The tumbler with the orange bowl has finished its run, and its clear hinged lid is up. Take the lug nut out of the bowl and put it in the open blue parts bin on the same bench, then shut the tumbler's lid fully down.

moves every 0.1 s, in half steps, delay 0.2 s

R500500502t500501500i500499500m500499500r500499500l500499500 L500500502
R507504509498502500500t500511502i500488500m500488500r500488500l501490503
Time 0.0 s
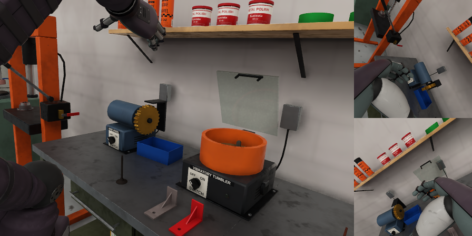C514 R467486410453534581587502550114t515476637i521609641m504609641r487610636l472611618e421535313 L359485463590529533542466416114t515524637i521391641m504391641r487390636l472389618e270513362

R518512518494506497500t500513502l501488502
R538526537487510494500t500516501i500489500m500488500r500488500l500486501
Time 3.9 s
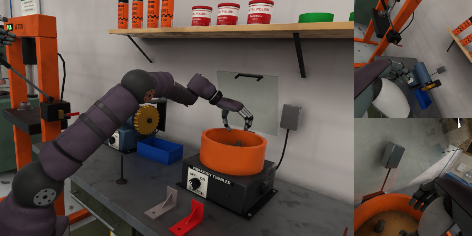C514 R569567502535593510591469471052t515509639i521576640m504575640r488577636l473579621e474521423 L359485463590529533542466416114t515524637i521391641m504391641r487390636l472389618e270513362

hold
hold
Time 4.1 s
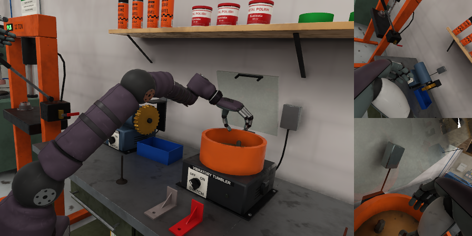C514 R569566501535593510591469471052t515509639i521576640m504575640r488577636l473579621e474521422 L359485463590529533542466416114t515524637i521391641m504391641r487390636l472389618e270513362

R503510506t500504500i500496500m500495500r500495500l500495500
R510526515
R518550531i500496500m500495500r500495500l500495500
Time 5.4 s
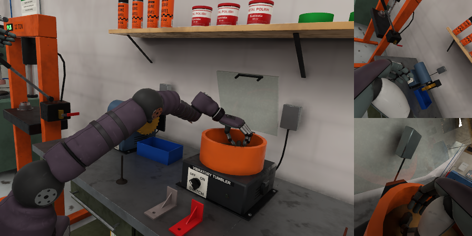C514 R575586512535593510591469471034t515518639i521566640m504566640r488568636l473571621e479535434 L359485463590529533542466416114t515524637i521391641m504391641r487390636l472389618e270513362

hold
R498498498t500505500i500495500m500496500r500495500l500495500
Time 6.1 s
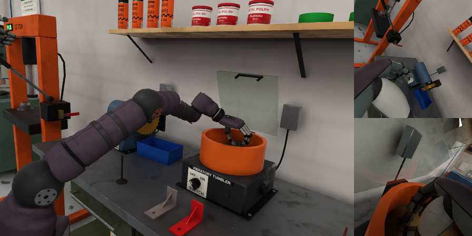C514 R575587512535593510591469471026t515522640i521562641m504563640r488563636l473566621e479536434 L359485463590529533542466416114t515524637i521391641m504391641r487390636l472389618e270513362

Rt500499500i500500499m500496501r500495500l500495500
Ri500500499m500496500r500495500l500494500
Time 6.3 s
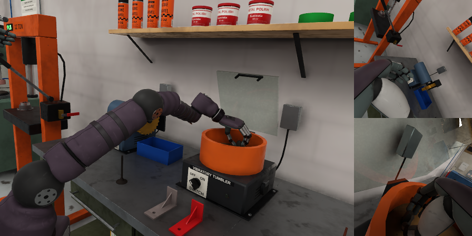C514 R575587512535593510591469471023t515523640i521560641m504561640r488560636l473563621e479536434 L359485463590529533542466416114t515524637i521391641m504391641r487390636l472389618e270513362

R498500498m500495500r500495500l500494500
Rm500495500r500495500l500494500
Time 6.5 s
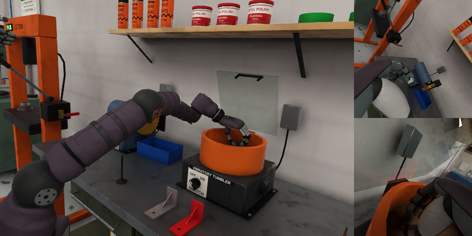C514 R575588512535593510591469471020t515524640i521559641m504558641r488556636l473559621e479536434 L359485463590529533542466416114t515524637i521391641m504391641r487390636l472389618e270513362

Rt500502500m500500499r500499500l499500500
Rt500509498i500496499m500500499l500502500
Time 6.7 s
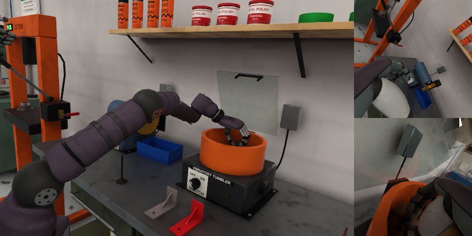C514 R575588512535593510591469471020t515522640i521560641m504555641r488553636l473555621e479536434 L359485463590529533542466416114t515524637i521391641m504391641r487390636l472389618e270513362

R497488494t500512498i500495499m500499499
R492472487t500511498i499495498m500497499
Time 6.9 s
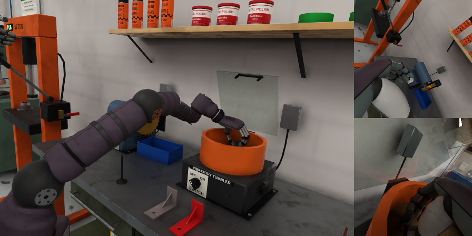C514 R575588512535593510591469471020t515522640i521560641m504554641r488551636l473552621e479536434 L359485463590529533542466416114t515524637i521391641m504391641r487390636l472389618e270513362

R485444474t501511497i499493497m500496498
R477416461t501512497i499492497m501495498
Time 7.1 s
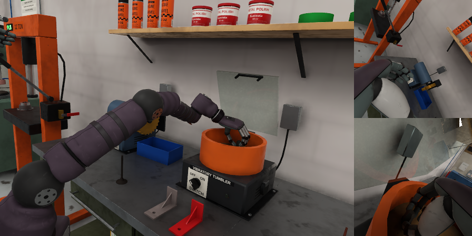C514 R575588512535593510591469471018t515524639i521559641m504555640r488552636l473555621e479536434 L359485463590529533542466416114t515524637i521391641m504391641r487390636l472389618e270513362

R468392454500498500500t501513496
R458378452500496500500t501515496i499491497m500494498r500499500l500498500
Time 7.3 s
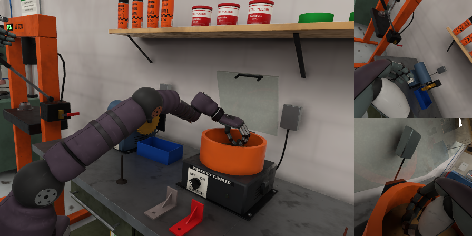C514 R574585511535593510591469471016t515526639i521559640m504555640r488552636l473555621e479533433 L359485463590529533542466416114t515524637i521391641m504391641r487390636l472389618e270513362

R441384468498488500500m500494498
R422406496498476498500i499490497
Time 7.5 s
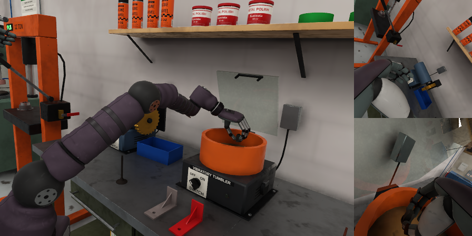C514 R572577508535593510591469471016t515526639i521559640m504555640r488552636l473555621e476528429 L359485463590529533542466416114t515524637i521391641m504391641r487390636l472389618e270513362

R407440531496464498500t502516496
R402476558496456498500t502517496i500489497
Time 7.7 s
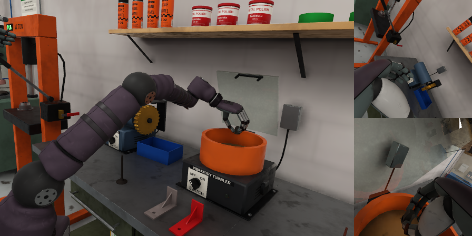C514 R570569505535593511591469472016t515526639i521559640m504554640r488551636l473554621e473521424 L359485463590529533542466416114t515524637i521391641m504391641r487390636l472389618e270513362

R402502576496452498500e482478482
R400516586496450498500t501518495i499489496m500494497e489488491
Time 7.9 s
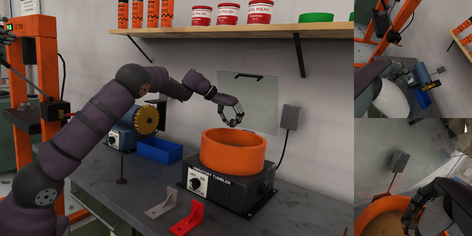C514 R561561506535593514593468482016t515526639i521559640m504554641r488551636l473553621e469516420 L359485463590529533542466416114t515524637i521391641m504391641r487390636l472389618e270513362

R400522590497450496500e494494497
R402526591497450496500t501519494i499488495m500493497
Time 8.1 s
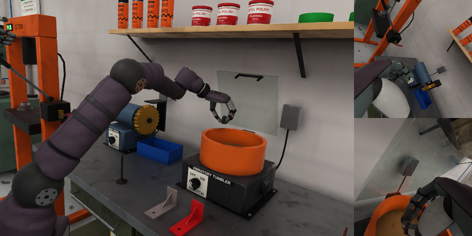C514 R555560510534593516594467491015t515526639i521558641m504554641r488551636l473553621e467514419 L359485463590529533542466416114t515524637i521391641m504391641r487390636l472389618e270513362

R402532591497450496500t502520494
R402538591496450498500
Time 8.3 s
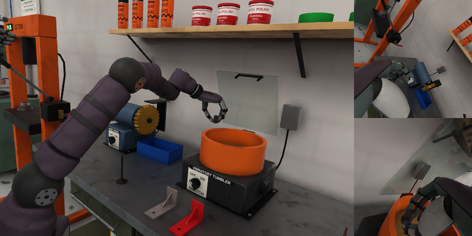C514 R547562518532593519594466505015t515526639i521558641m504554640r488551636l473553621e467513418 L359485463590529533542466416114t515524637i521391641m504391641r487390636l472389618e270513362

R402544589496450498500m501494497
R404548589496450498500
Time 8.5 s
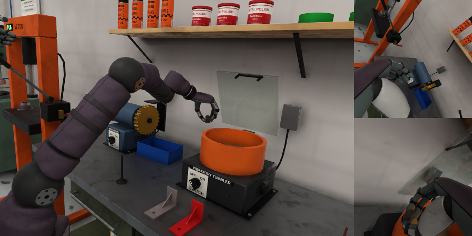C514 R537565528530592523591465522015t515526639i521558640m503554640r488551636l473553621e467513419 L359485463590529533542466416114t515524637i521391641m504391641r487390636l472389618e270513362

R404554589497452496500
R404556587499452496500
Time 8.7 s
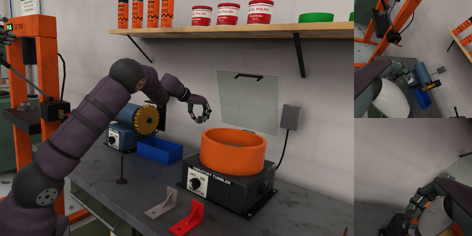C514 R529569536527593526587465535015t515526639i522558640m503554640r488551636l473553621e467514421 L359485463590529533542466416114t515524637i521391641m504391641r487390636l472389618e270513362

R407562585498452498500
R409562585498452498500
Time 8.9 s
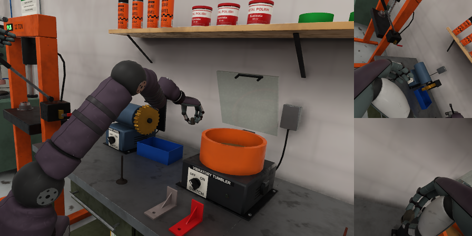C514 R522573543524593529581464547015t515526639i522558640m504554640r488551636l473553621e467516423 L359485463590529533542466416114t515524637i521391641m504391641r487390636l472389618e270513362

R409562585496454498500
R409564585497454496500
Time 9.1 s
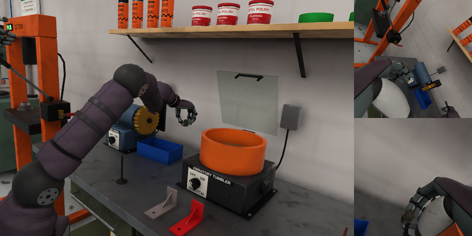C514 R514578551521593531573464558015t515526639i522558640m504554640r488551636l473553621e468518426 L359485463590529533542466416114t515524637i521391641m504391641r487390636l472389618e270513362

R416568578499458496500e515558554
R423576569498466498500e516562552
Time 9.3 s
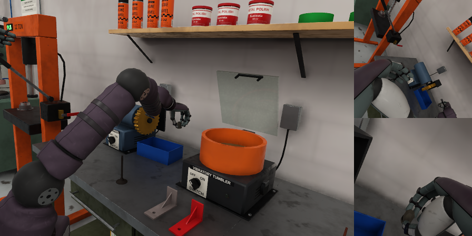C514 R506584558518593532564464568015t515526639i522558640m504554640r488551636l473553621e469522430 L359485463590529533542466416114t515524637i521391641m504391641r487390636l472389618e270513362

R439576551500478498500
R455568535500488500500
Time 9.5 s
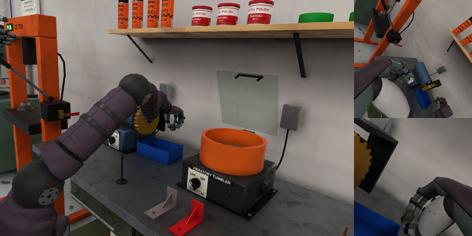C514 R501588564516593533557464574015t515526639i522558640m504554640r488551636l473553621e470526435 L359485463590529533542466416114t515524637i521391641m504391641r487390636l472389618e270513362

R471548519
R485528508
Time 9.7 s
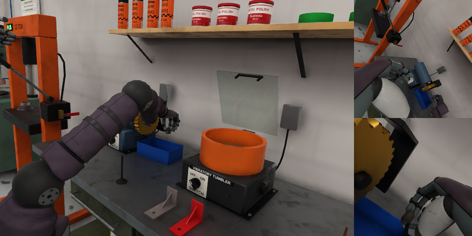C514 R493596571513593534548465580015t515526639i522558640m504554640r488551636l473553621e471531439 L359485463590529533542466416114t515524637i521391641m504391641r487390636l472389618e270513362

hold
hold
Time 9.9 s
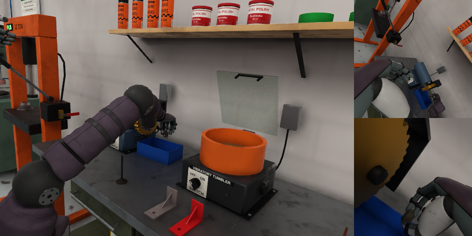C514 R490601573512593534547465581015t515526639i522558640m504554640r488551636l473553621e472534441 L359485463590529533542466416114t515524637i521391641m504391641r487390636l472389618e270513362

hold
hold
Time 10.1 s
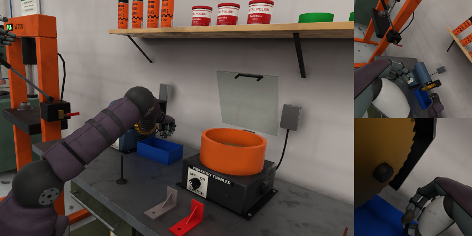C514 R489603574512593534547464581015t515526639i522558640m504554640r488551636l473553621e472535442 L359485463590529533542466416114t515524637i521391641m504391641r487390636l472389618e270513362

R500508498500496498500
R500524498497492494500
R500548498495488489500
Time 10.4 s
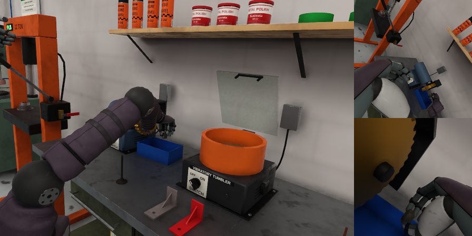C514 R489603574512593534547464581015t515526639i522558640m504554640r488551636l473553621e472535442 L359485463590529533542466416114t515524637i521391641m504391641r487390636l472389618e270513362

R500568500493486489500
R498584498495488491500
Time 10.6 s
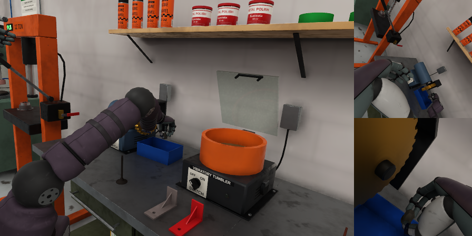C514 R489604574512593534546464581015t515526639i522558640m504554640r488551636l473553621e473536442 L359485463590529533542466416114t515524637i521391641m504391641r487390636l472389618e270513362

R498590498
R498582498
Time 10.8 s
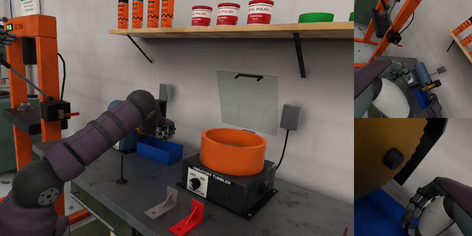C514 R490609574514593533541464584015t515526639i522558640m504554640r488551636l473553621e474539443 L359485463590529533542466416114t515524637i521391641m504391641r487390636l472389618e270513362

R498570498
R498552498
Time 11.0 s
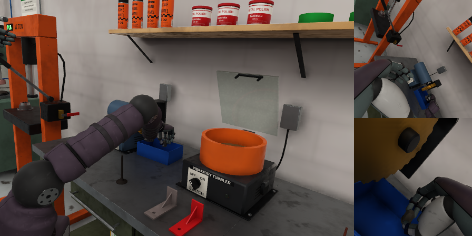C514 R490617574515594532537465586015t515526639i522558640m504554640r488551636l473553621e476543445 L359485463590529533542466416114t515524637i521391641m504391641r487390636l472389618e270513362

R498538498
R500522498
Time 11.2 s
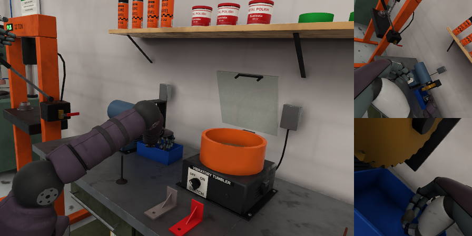C514 R490624574515594532537465586015t515526639i522558640m504554640r488551636l473553621e478548445 L359485463590529533542466416114t515524637i521391641m504391641r487390636l472389618e270513362

R500510498500500498500
hold
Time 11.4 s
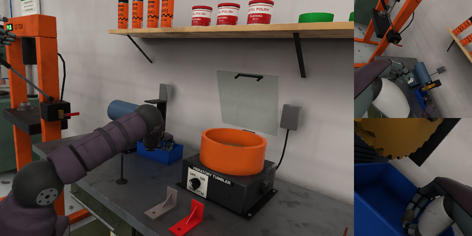C514 R490627574515594532537465586015t515526639i522558640m504554640r488551636l473553621e479550446 L359485463590529533542466416114t515524637i521391641m504391641r487390636l472389618e270513362

hold
hold
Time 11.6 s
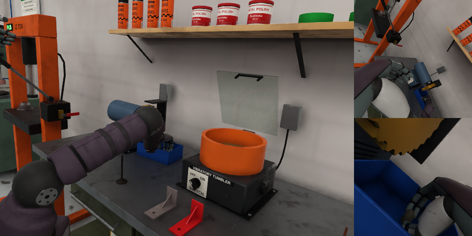C514 R490629574515594532537465586015t515526639i522558640m504554640r488551636l473553621e479552446 L359485463590529533542466416114t515524637i521391641m504391641r487390636l472389618e270513362

R498496498t502515496i499491497m500495498
Rt501505499i499497499m500498499
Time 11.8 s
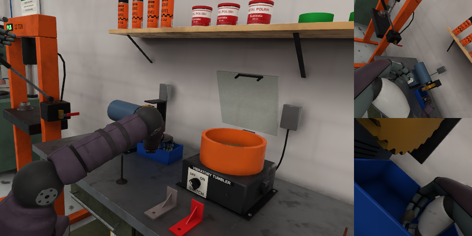C514 R490629574516593532537464586015t515526639i522558640m504554640r488551636l473553621e479552446 L359485463590529533542466416114t515524637i521391641m504391641r487390636l472389618e270513362

Rt500499500i500501500m500501500r500501500l500501500
Rt500497500i500503500m500503500r500504500l500504500
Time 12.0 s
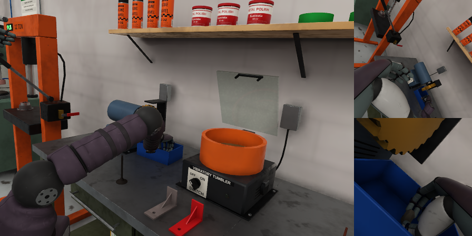C514 R490629574516593532537464586015t515526639i522558640m504554640r488551636l473553621e479552446 L359485463590529533542466416114t515524637i521391641m504391641r487390636l472389618e270513362

Rt500496500i500505500m500505500r500506500l500506500
Rt500491500i500510500m500513500r500514500l500514500
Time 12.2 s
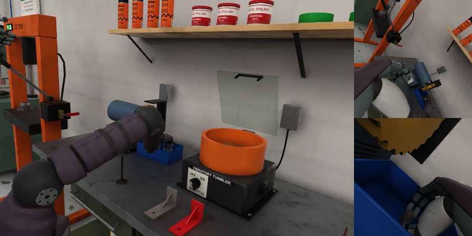C514 R490629574516593532537465586018t515524640i521560641m504555641r488552636l473554621e479552446 L359485463590529533542466416114t515524637i521391641m504391641r487390636l472389618e270513362

Rt500494500i500505500m500510500r500511500
Rr500509500l500509500
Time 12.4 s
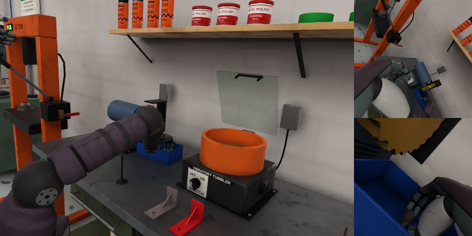C514 R490629574516593532537465586024t515522640i521563641m504559640r488556636l473559621e479551446 L359485463590529533542466416114t515524637i521391641m504391641r487390636l472389618e270513362

hold
R498486498
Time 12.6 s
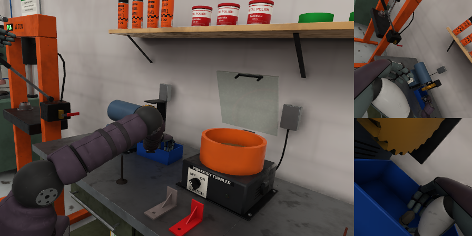C514 R490629574516593532537465586035t515517640i521568641m504566640r488564636l473567621e479551446 L359485463590529533542466416114t515524637i521391641m504391641r487390636l472389618e270513362

R498470498
R498442498
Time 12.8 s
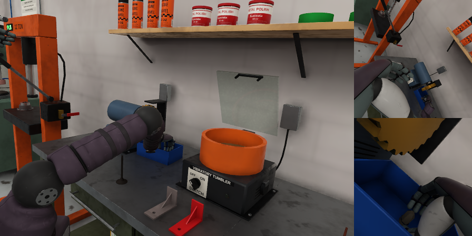C514 R490629574516593532537465586036t515517640i521567641m504567640r487568636l473570621e479551446 L359485463590529533542466416114t515524637i521391641m504391641r487390636l472389618e270513362

R498414498
R500386496
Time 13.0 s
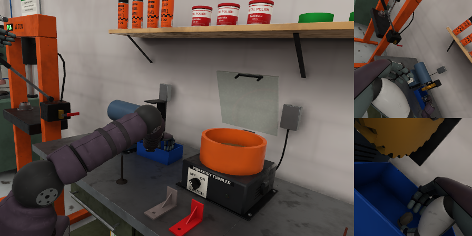C514 R490626574516593532537464586036t515517640i521567641m504567640r487568636l473570621e479550446 L359485463590529533542466416114t515524637i521391641m504391641r487390636l472389618e270513362

R501370492
R508364481502502500500
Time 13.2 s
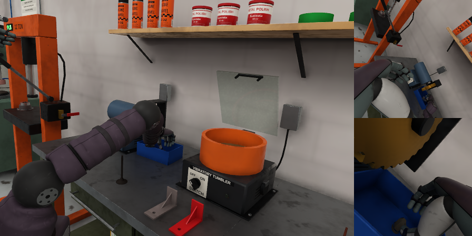C514 R490619574516593532537464586036t515517640i521567641m504567640r487568636l473570621e477547445 L359485463590529533542466416114t515524637i521391641m504391641r487390636l472389618e270513362

R514364468502504498500
R524370451504508497500
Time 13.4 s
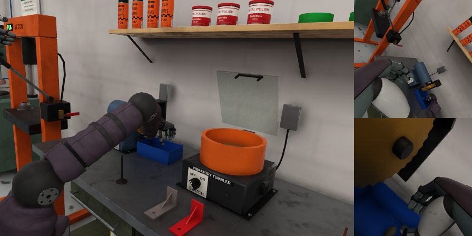C514 R490609573516593532537464586036t515517640i521567641m504567640r487568636l473570621e475540443 L359485463590529533542466416114t515524637i521391641m504391641r487390636l472389618e270513362

R530378437504508497500
R537384428506510497500
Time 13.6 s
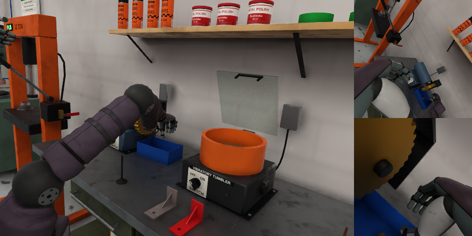C514 R492598570517593533538463585036t515517640i521567641m504567640r487568636l473570621e472533440 L359485463590529533542466416114t515524637i521391641m504391641r487390636l472389618e270513362

R540390422506512497500
R542392419509512495500
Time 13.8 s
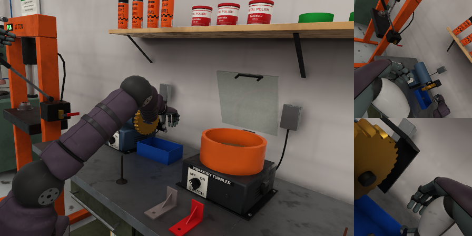C514 R494588565518592534540462583036t515517640i521567641m504567640r487568636l473570621e470526435 L359485463590529533542466416114t515524637i521391641m504391641r487390636l472389618e270513362

R542392419507512495500
R543392417507512495500
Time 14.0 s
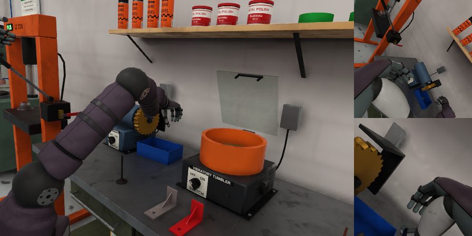C514 R498579559520591535542459581036t515517640i521567641m504567640r487568636l473570621e469520428 L359485463590529533542466416114t515524637i521391641m504391641r487390636l472389618e270513362

R543392417506512497500
R543392417507510495500
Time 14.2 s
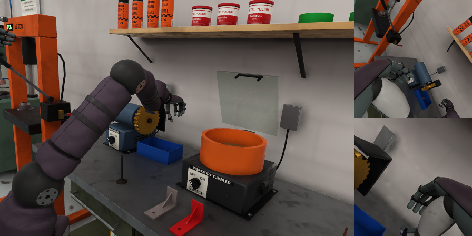C514 R502570553523590536544457579036t515517640i521567641m504567640r487568636l473570621e467515422 L359485463590529533542466416114t515524637i521391641m504391641r487390636l472389618e270513362

R543392417509510495500
R543394417509512495500
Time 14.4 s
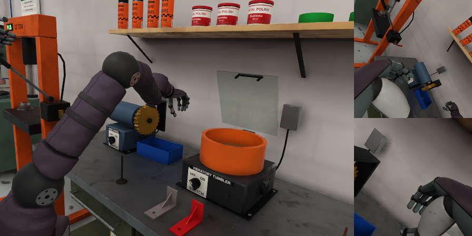C514 R505561546525589537546455576036t515517640i521567641m504567640r487568636l473570621e463510415 L359485463590529533542466416114t515524637i521391641m504391641r487390636l472389618e270513362

R542394419508512497500
R542394419506512497500
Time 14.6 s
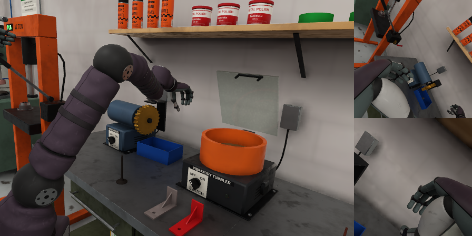C514 R509553540528588539547452574036t515517640i521567641m504567640r487568636l473570621e460506409 L359485463590529533542466416114t515524637i521391641m504391641r487390636l472389618e270513362

R542392419507512495500
R542392419507512495500
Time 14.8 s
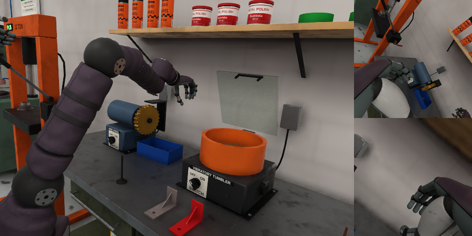C514 R513544533530587540549450571036t515517640i521567641m504567640r487568636l473570621e456503404 L359485463590529533542466416114t515524637i521391641m504391641r487390636l472389618e270513362

R542392419507512495500
R542394421507512495500
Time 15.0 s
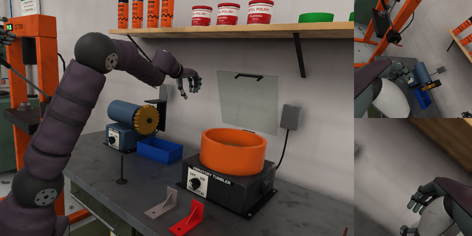C514 R516535527532585541551448568036t515517640i521567641m504567640r487568636l473570621e452500399 L359485463590529533542466416114t515524637i521391641m504391641r487390636l472389618e270513362

R544394421507512495500
R553398434507510495500
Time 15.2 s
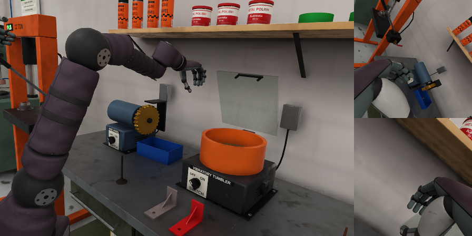C514 R520526520535584541553446566036t515517640i521567641m504567640r487568636l473570621e449499395 L359485463590529533542466416114t515524637i521391641m504391641r487390636l472389618e270513362

R566402456506510497500
R580420488506508497500
